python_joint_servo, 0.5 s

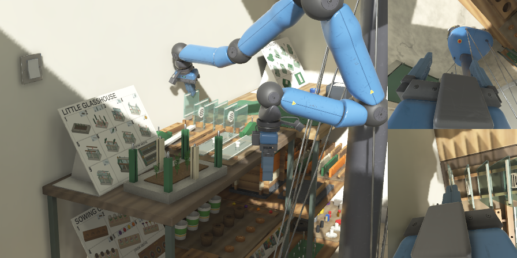R joints 39 44 46 -29 -81 79, 502 -691 149, -18 -46 -87, -91 42 -4, 3. L joints 15 -35 142 0 -107 -15, 211 251 134, 0 0 -100, 0 -100 0, 94. Torso joints 754. Base. Camera 302 1917 734, 7 -96 -28, -100 -7 1
right.servo_j([0.677, 0.759, 0.809, -0.502, -1.420, 1.380])
right.gripper.move(0.003)
left.servo_j([0.263, -0.614, 2.480, 0.001, -1.867, -0.265])
left.gripper.move(0.094)
torso.move(0.754)
base.move(0.000, 0.000, 0.000)

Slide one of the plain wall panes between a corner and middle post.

right.servo_j([0.623, 0.629, 1.172, -0.485, -1.590, 1.193])
right.gripper.move(0.000)
left.servo_j([0.268, -0.613, 2.480, 0.001, -1.867, -0.269])
